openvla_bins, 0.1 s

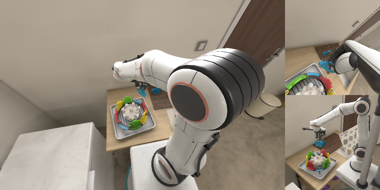R -3 -53 783, 5 59 80, 69 -60 40, 2, tips 22 55 177, 33 79 178, 9 78 178, -14 60 80, -31 59 73. Base. Camera 1634, 0 -63 -77

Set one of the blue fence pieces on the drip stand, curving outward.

120 131 127 128 118 116 0 128 128 128 128 128 128 128 128 128 128 128 128 128 128 128 128 128 128
